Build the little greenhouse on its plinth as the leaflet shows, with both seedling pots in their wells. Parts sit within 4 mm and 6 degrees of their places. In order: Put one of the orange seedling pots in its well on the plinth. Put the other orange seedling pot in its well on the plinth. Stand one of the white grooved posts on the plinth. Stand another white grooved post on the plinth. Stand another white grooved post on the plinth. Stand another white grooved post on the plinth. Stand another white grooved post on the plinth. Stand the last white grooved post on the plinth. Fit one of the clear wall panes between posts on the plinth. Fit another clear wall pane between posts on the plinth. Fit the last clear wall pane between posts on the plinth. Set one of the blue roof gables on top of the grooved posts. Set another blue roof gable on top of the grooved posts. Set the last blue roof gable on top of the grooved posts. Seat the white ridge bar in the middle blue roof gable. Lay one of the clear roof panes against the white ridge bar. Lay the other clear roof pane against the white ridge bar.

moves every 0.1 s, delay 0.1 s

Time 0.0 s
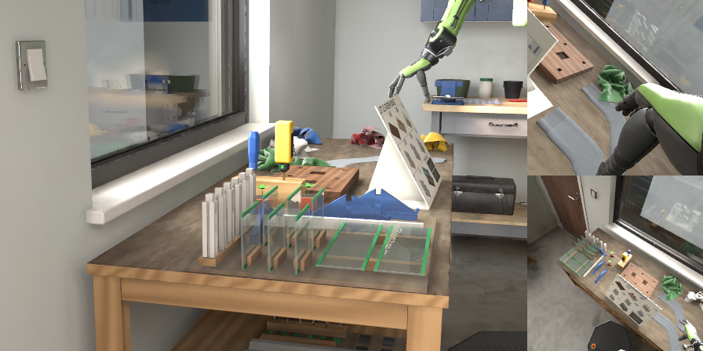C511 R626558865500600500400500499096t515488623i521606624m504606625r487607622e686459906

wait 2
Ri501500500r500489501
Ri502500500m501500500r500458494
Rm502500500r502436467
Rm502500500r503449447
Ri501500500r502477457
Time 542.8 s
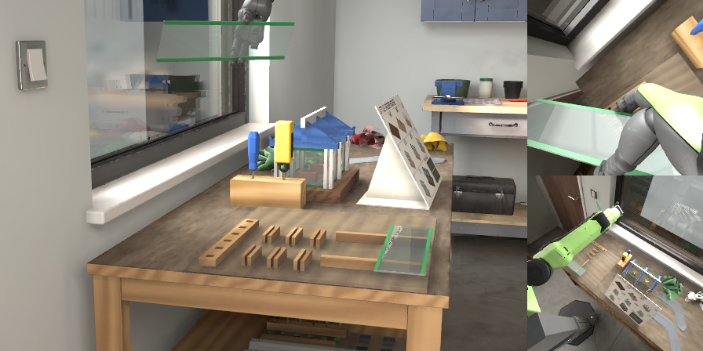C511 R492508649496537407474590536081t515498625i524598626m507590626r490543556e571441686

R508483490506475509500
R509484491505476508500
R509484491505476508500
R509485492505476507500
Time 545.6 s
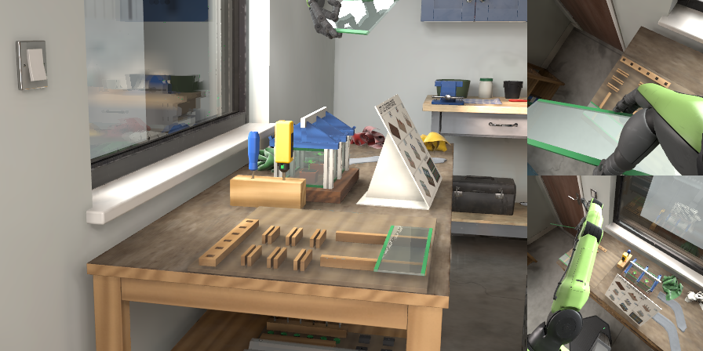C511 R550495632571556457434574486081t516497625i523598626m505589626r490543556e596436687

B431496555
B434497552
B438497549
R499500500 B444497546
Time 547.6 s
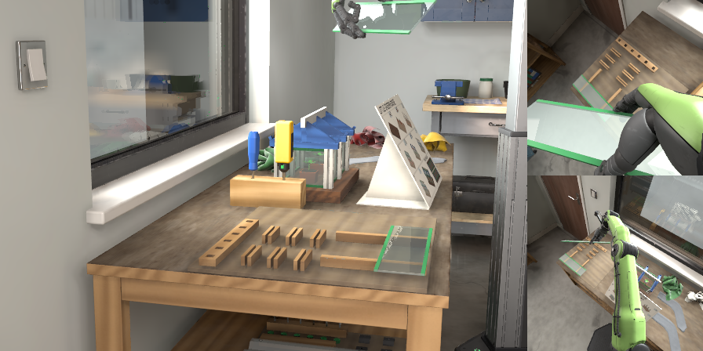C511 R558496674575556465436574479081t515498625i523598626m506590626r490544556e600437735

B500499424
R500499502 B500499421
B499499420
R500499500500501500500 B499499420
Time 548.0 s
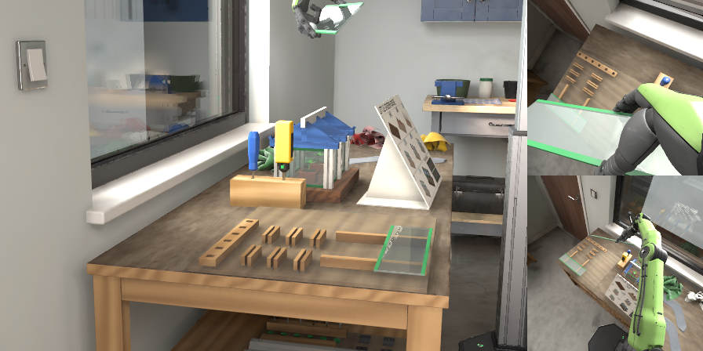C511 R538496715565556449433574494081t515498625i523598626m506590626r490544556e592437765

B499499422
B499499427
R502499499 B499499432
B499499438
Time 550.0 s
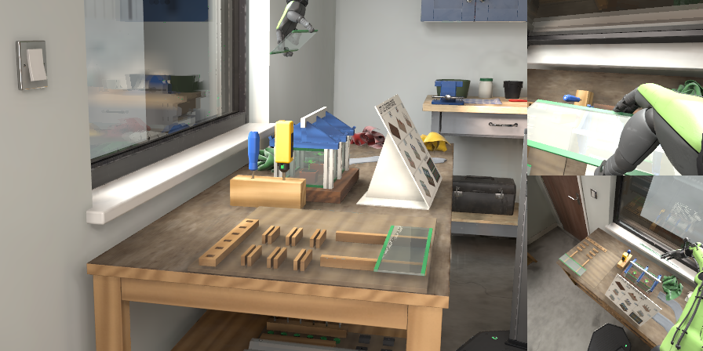C511 R528512791537559429430569521081t515498625i523598626m506590626r490544556e597439819

R502509501501500502500
R501503500
hold
hold
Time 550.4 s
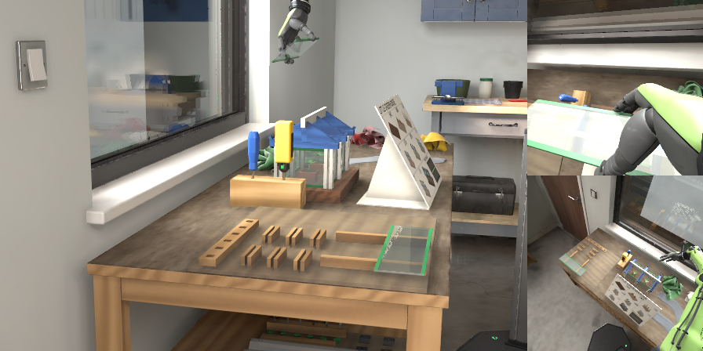C511 R529516791536561429429567521081t515498625i523598626m506590626r490544556e597440821

hold
R500502500e500503500
R501507500e500508500
R501513499e500514500
R500519500e500518501
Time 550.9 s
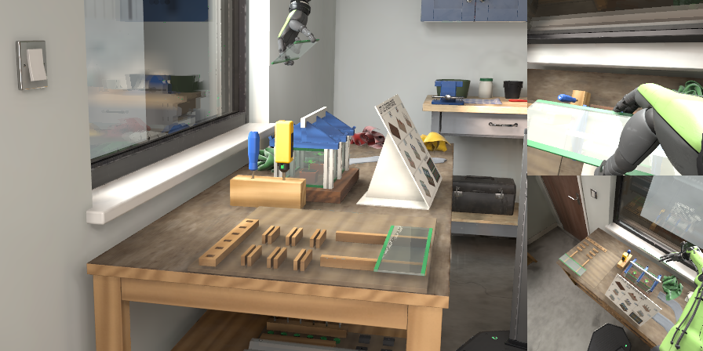C511 R529517791536561429429567521081t515498625i523598626m506590626r490544556e597441821

R500524500e500522501
R500526500e500523501
R500525500e500523501
R500522500e500522500
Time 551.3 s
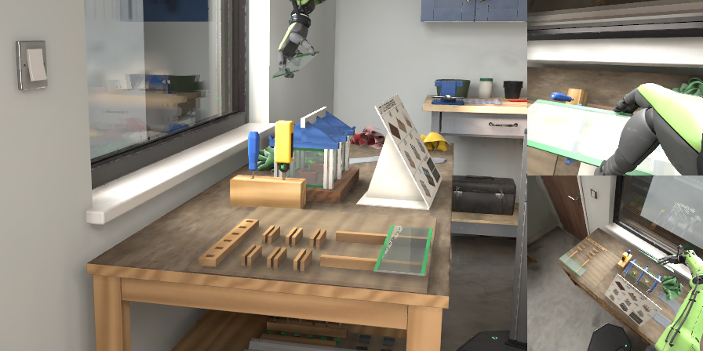C511 R529529791536561429429567522081t515498625i523598626m506590626r490544556e597453821

R499522500e500522500
R499522500e500522500
R500523500e500522500
R500522500e500522500
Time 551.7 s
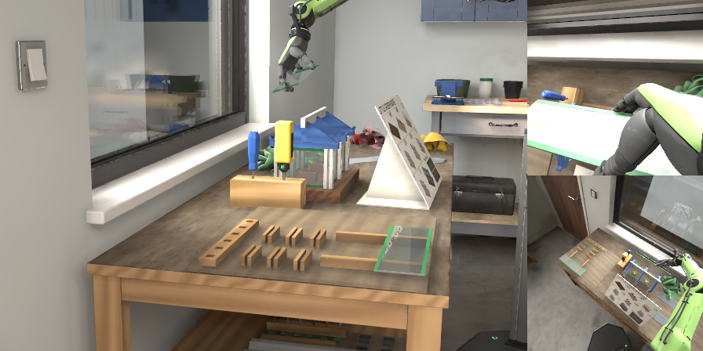C511 R529539791536561429429567522081t515498625i523598626m506590626r490544556e597463821

R499522500e500522500
R499522499e500522500
R500522499e500522500
R500523500e500522501
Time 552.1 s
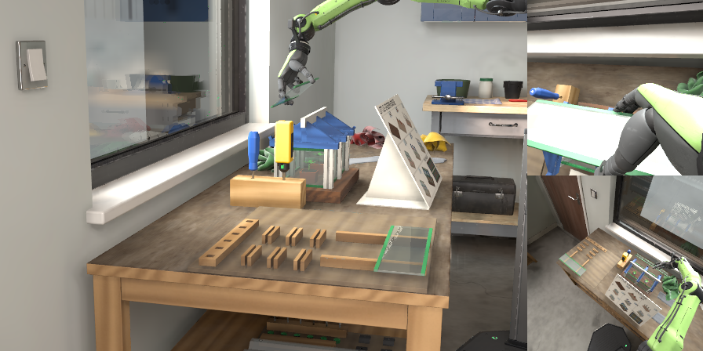C511 R529549791536561429429567522081t515498625i523598626m506590626r490544556e597473821

R499522500e500522501
R500521500e500522500
R500517500e500521500
R500511500e500515500
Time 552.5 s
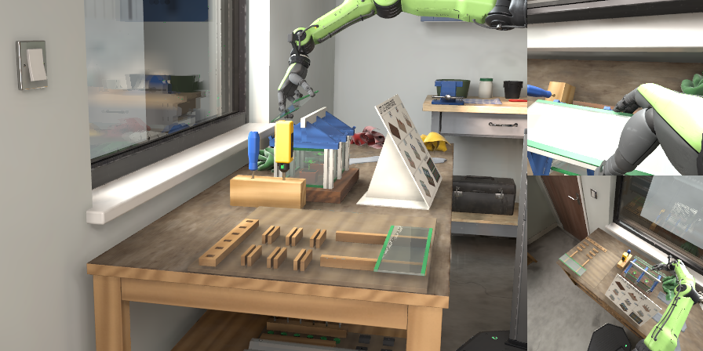C511 R529557791536561429429567522081t515498625i523598626m506590626r490544556e597480821

Re500507500
hold
hold
hold
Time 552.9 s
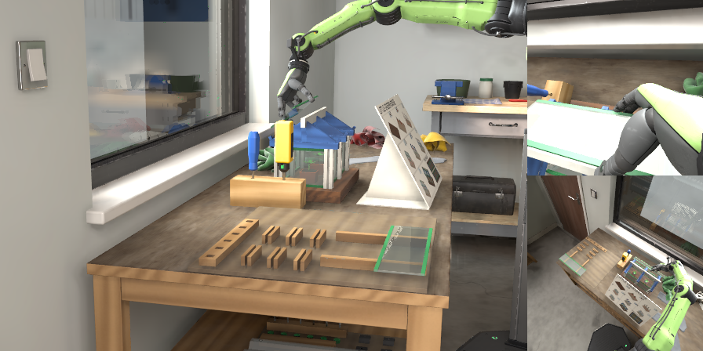C511 R529560791536561429429567521081t515498625i523598626m506590626r490544556e597484820

hold
R500501496499500501500
R501501493
R501500494
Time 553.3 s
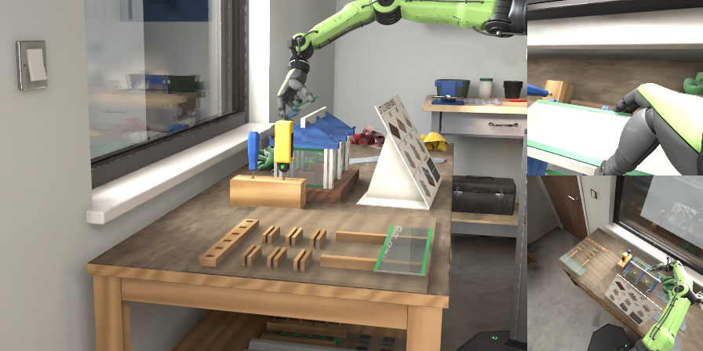C511 R529560790536561429428567521081t515498625i523598626m506590626r490544556e597484821

hold
hold
hold
R500502500e500504501
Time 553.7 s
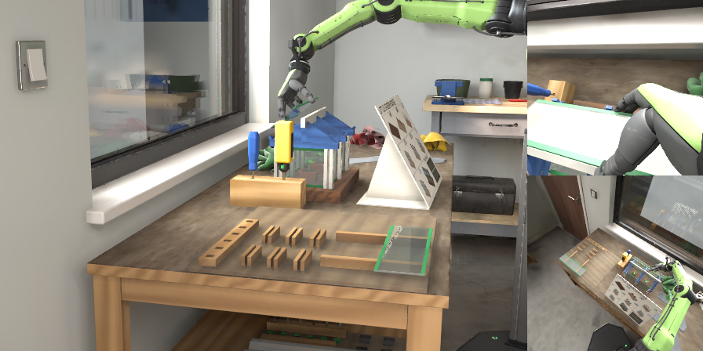C511 R529561789536561429428566521081t515498625i523598626m506590626r490544556e597484820

R501508500e500510501
R500515500e500516501
R500518500e500519501
R500515500e500517501
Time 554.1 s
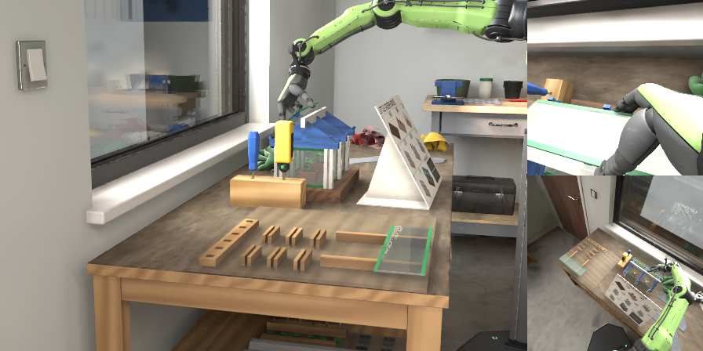C511 R529566789536561429428567521081t515498625i523598626m506590626r490544556e597490820

R500507500e500509501
hold
Rt499518502i499493501m501495500
hold
hold
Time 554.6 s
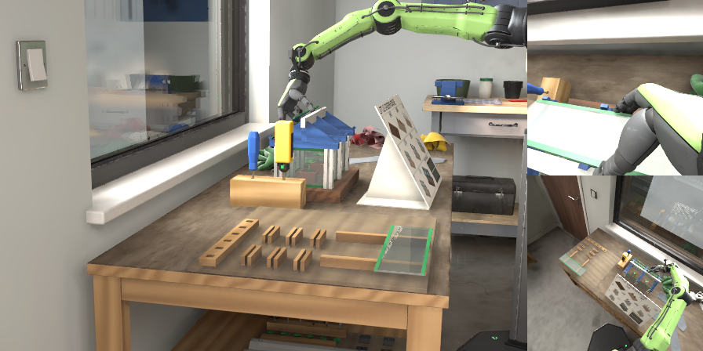C511 R529568789536560429429567520082t516496625i523597626m506589626r490543556e597492820

R500502500t499514502i499494501m501496500
Rt500505501i500498501m500498500
R499503500501501501500t500499500i500501500m500501500
R498503500t500498500i500502500m500502500
R498502500501501502500t500498500i500503500m500503500
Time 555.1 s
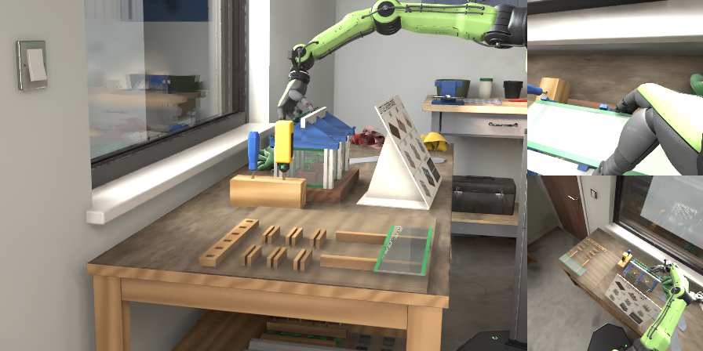C511 R529569790535561429428567521086t517493624i523598626m506590626r490544556e597492820

R497501501t500497500i500504499m500504500
R498499502t499495499i500504499m500515500r500498504
R499498503i500505499r500499505
R498496504m500510499r500499505
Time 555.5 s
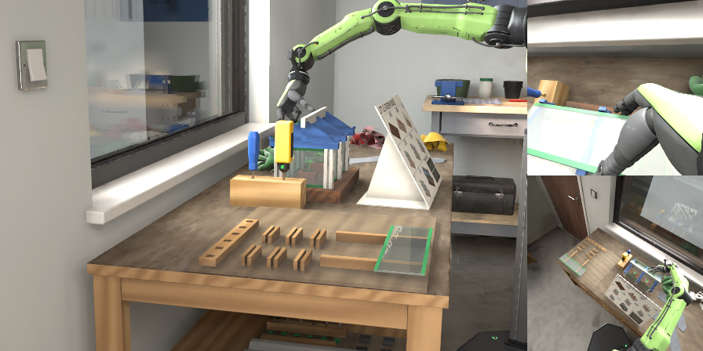C511 R528568790534562429428565522096t516488623i523603625m506603626r490542559e597492820

R498495505t499499500i500502499r500499505
R498494506m500501499r500499505
R498493507i501503499r500498504
R498495505
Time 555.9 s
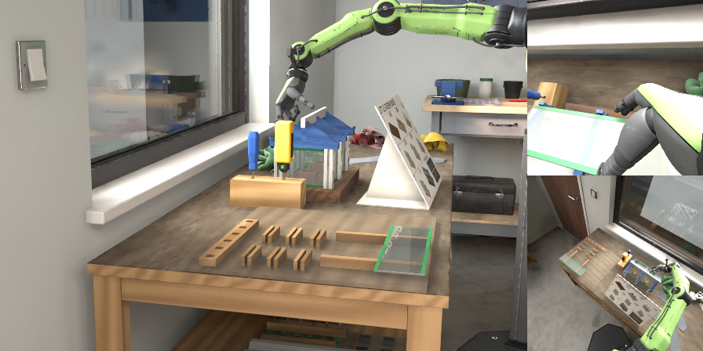C511 R527566793534562429428565522096t515487623i523602626m506606625r490541565e597492821

hold
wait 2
R501498499
R501492500e500492500
R500484500e500484500
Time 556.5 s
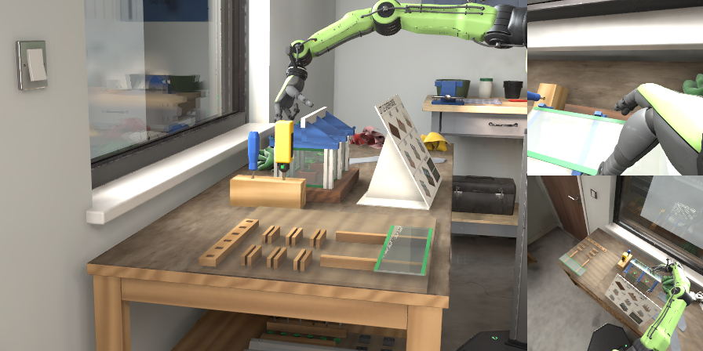C511 R527565793534561429428566522096t515487623i524605625m506606625r490540566e597491821

R501477500e500479500
R501473499e500478500
R501472499e500477499
R501475500e500477500
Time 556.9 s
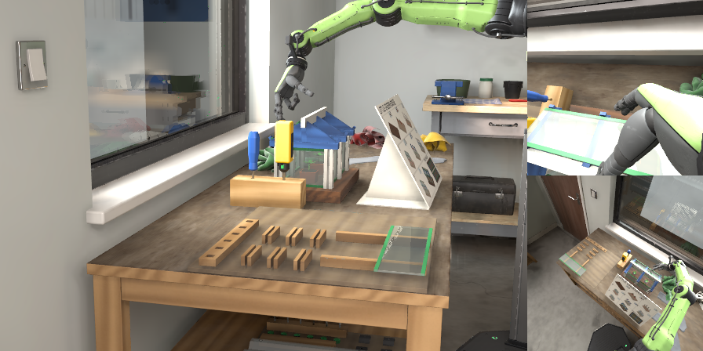C511 R526555793534561429428566522096t515487623i524605625m506606625r490540566e597481821

R501477500e500478500
R501477500e500478500
R502479500e500478501
R502484499e500479501
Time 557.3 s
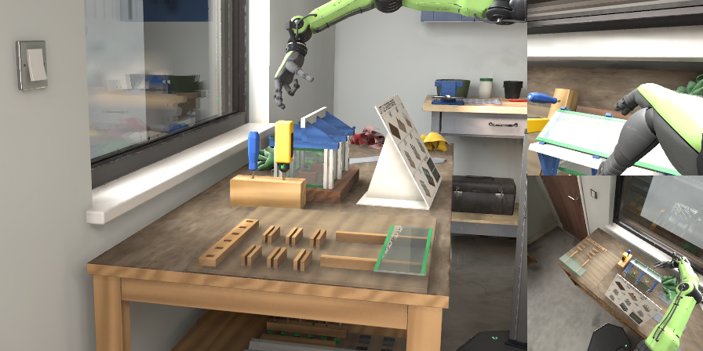C511 R526546793534561429428566522096t515487623i524605625m506606625r490540566e597474821

R501491500
R500497500
hold
hold
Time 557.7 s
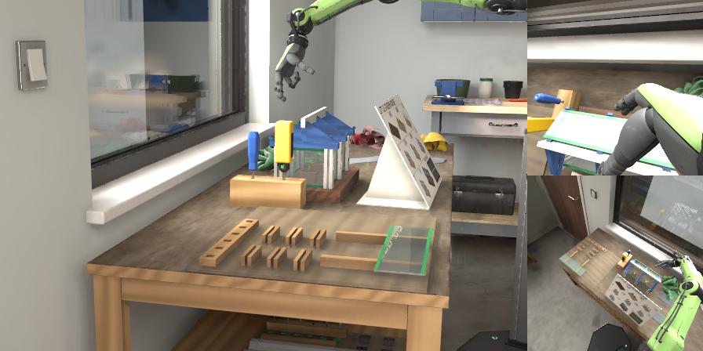C511 R527542793534562429428565522096t515487623i524605625m506606625r490540566e597468821

hold
hold
B500500505
B500500516
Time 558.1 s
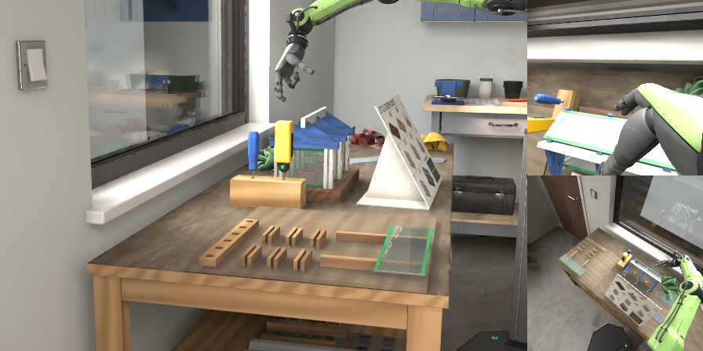C511 R527541793534562429428565522096t515487623i524605625m506606625r490540566e597468821

B500500531
R500500497 B500500546
B500500557
R501500497 B500500566
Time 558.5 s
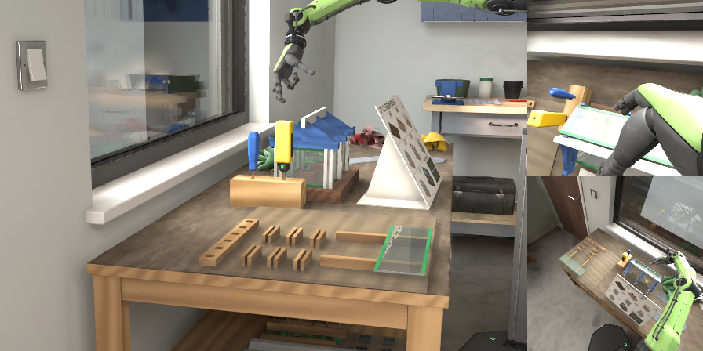C511 R526542773541561433426565514096t515487623i524605625m506606625r490540566e593468804

R501499498 B500500571
R501499499 B500500575
B500500573
B500500569
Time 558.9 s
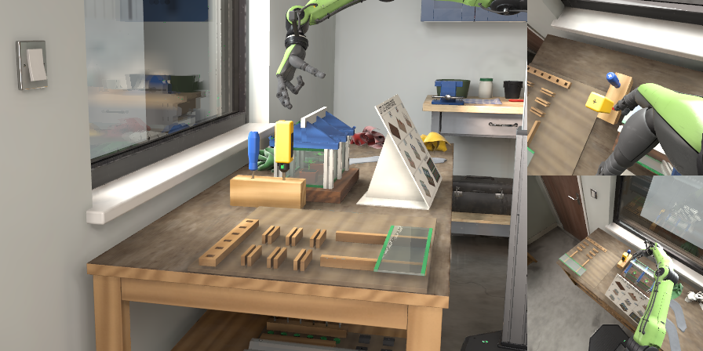C511 R532541736553562442424565500096t515487623i524605625m506606625r490540566e591468783

B500500562
B500500552
R500500502 B501500540
B501500526
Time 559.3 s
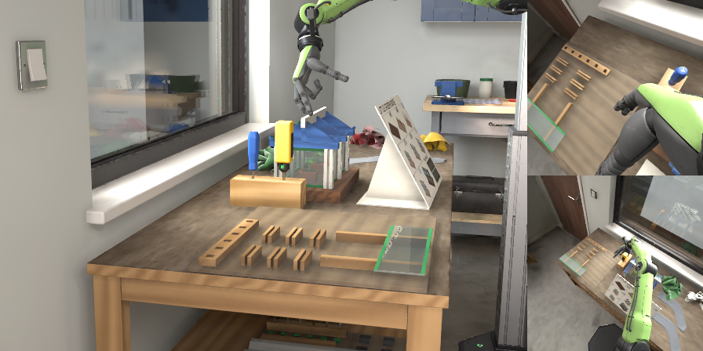C511 R545541699564562454426565485096t515487623i524605625m506606625r490540566e594468755

R499500502 B501500512
R499499503 B506500504
R499499503 B517500503
B530500507
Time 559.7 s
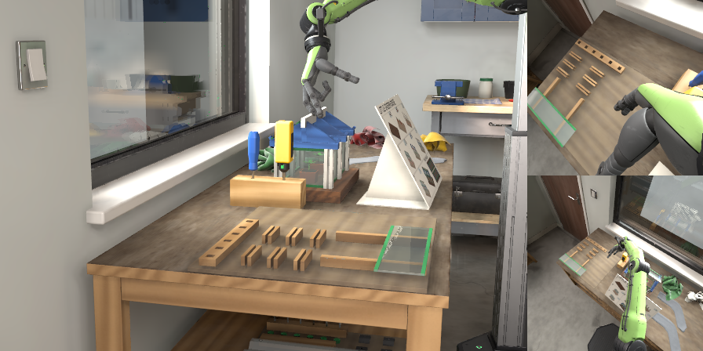C511 R547541692565561456426565482096t515487623i524605625m506606625r490540566e594468749

B543500511
B553501514
B559501516
B562501516
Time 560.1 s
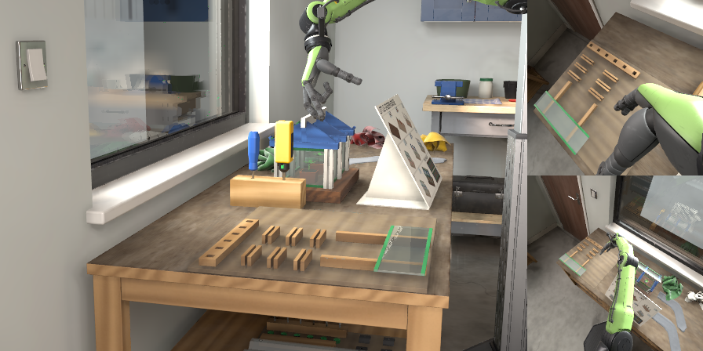C511 R548542666567562458427565480096t515487623i524605625m506606625r490540566e593468723

B563501515
B560501514
B555501513
B546501511
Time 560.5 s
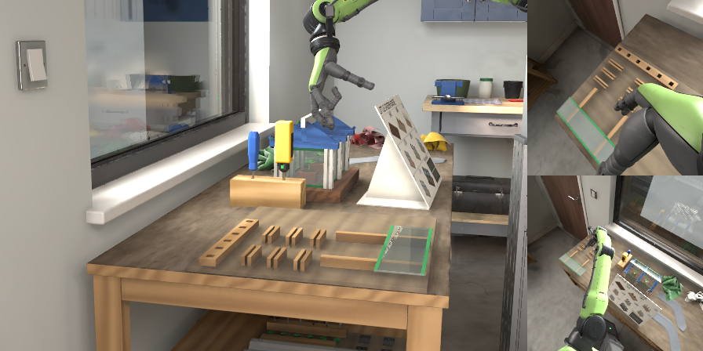C511 R550542632568562461428565477096t515487623i524605625m506606625r490540566e592468692

B535500508
B523500504
hold
hold
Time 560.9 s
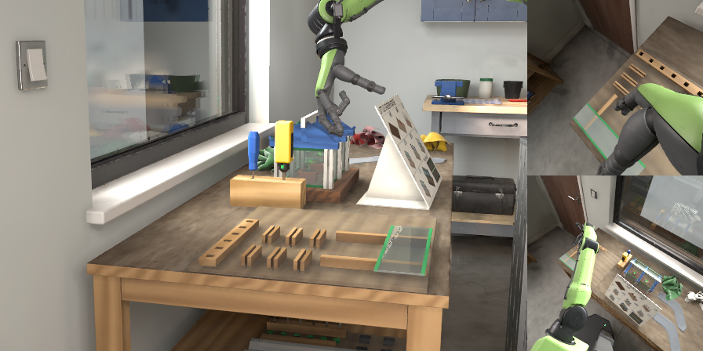C511 R552542615569562463429565475096t515487623i524605625m506606625r490540566e593468679

hold
hold
hold
hold
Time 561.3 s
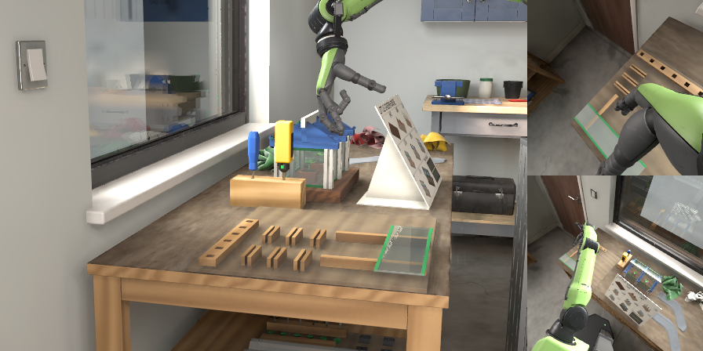C511 R552541616569562462428565475096t515487623i524605625m506606625r490540566e593468679

R502500498501507496500t500504501i500498500m500499500
R503499497501514491500t500510503i500495502m500495501r500501499
R504499496501519487500t500505501i500499500m500498500r500501500
R504500494502523485500t500510503i500497501m500495501r500500499
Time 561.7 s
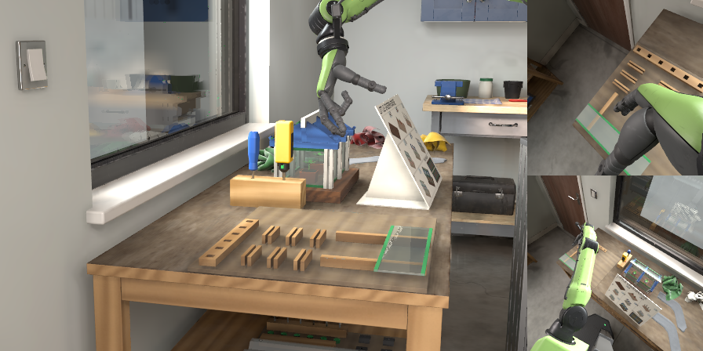C511 R553541614569556454432572486094t515493625i524600626m506603626r490540565e592468680

R504501493503524483500t500497499i500502499m500499499r500500501
R505501494503524483500t500496499
R505501495503524483500r500500501
R504500496504524483500m500501500
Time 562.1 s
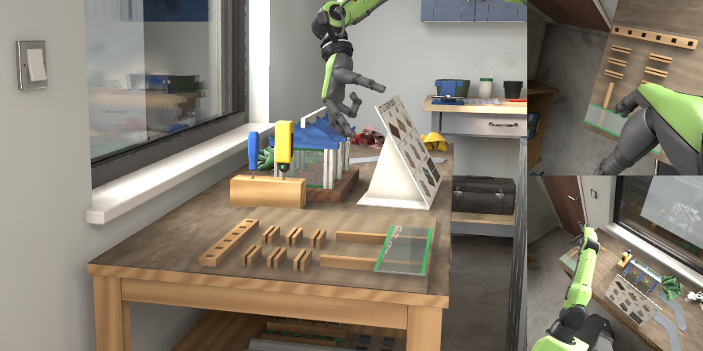C511 R554541611560542432451587510092t515493625i524598627m506602625r490540566e592468682

R504502496504524483500
R504502496504523483500
R504502496505523482500
R505502497505523482500
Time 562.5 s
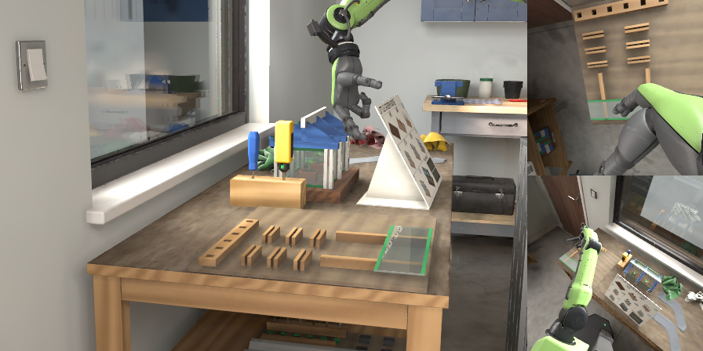C511 R555542609543533416481594528093t515492624i524598627m506602625r490540566e592468683

R505503498505522482500
R506503499506522482500
R506503499506522482500
R507503499506522482500
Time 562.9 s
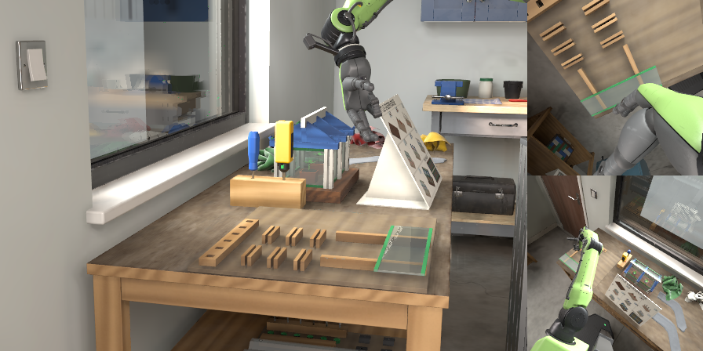C511 R556543607522532408518592536093t515492624i524598627m506602625r490540566e591467685

R508504500507521482500
R509504500507521482500
R509503500507521481500
R510503501508521481500
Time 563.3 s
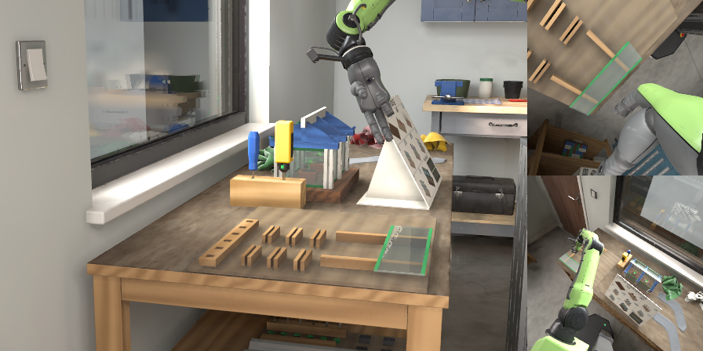C511 R559545607501538408553578533093t515492624i524598627m506602625r490540566e591467686

R511504501508520481500
R512504501508520481500
R512503502509520481500
R513503502509519481500
